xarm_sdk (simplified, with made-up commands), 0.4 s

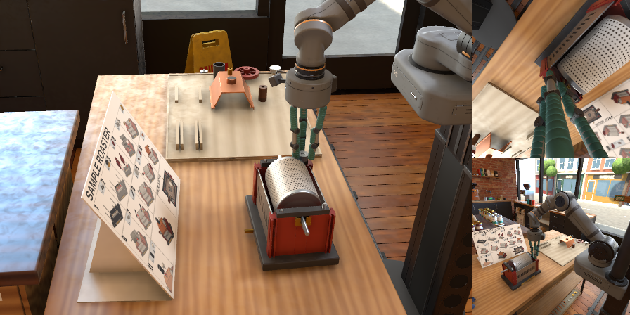R 452 210 163, -1 0 -100, 5 100 0, 26. Base. Camera 743 1319 877, -10 -83 -54, -99 11 2
arm.set_servo_cartesian([452.1, 209.7, 163.3, -180.0, -0.7, 177.4])
arm.set_gripper_position(176)
base.move(0.0, 0.0, 0.0)

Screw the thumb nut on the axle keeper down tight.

arm.set_servo_cartesian([451.9, 210.2, 165.5, -180.2, -0.5, 188.4])
arm.set_gripper_position(259)
base.move(0.0, 0.1, 0.0)
